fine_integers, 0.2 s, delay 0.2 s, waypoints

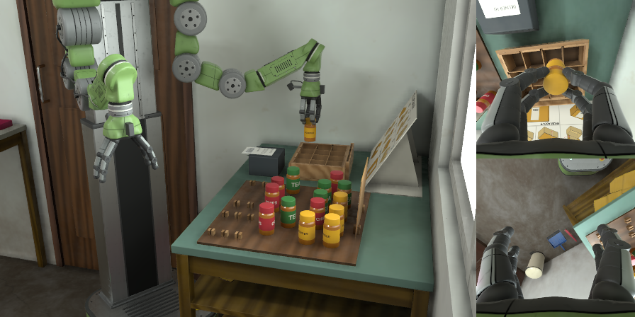R 462 -260 1021, 0 0 -100, 0 100 0, 126, tips 18 -74 147, 18 74 147, -18 74 147, -18 -74 147. L 317 553 977, 0 -1 -100, -49 87 -1, 19, tips 19 17 145, 18 -17 145, -18 -17 145, -18 18 145. Base. Camera 1670 -800 1502, -75 57 -33, 60 80 -2
46167,-25972,102138,-5,-31408,4,12610,1842,-7385,14667,1842,7366,14673,-1842,7366,14673,-1842,-7366,14673,31728,55326,97706,-7891,30379,-129,1876,1867,1749,14513,1842,-1727,14524,-1842,-1707,14505,-1842,1757,14521,0,0,0

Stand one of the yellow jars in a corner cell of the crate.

46166,-26007,102128,-8,-31423,5,12610,1842,-7381,14669,1842,7362,14675,-1842,7362,14675,-1842,-7362,14674,28066,58816,95954,-9857,29837,1,400,1838,858,14153,1842,-181,13950,-1842,-314,14004,-1842,286,13941,15,18,-2
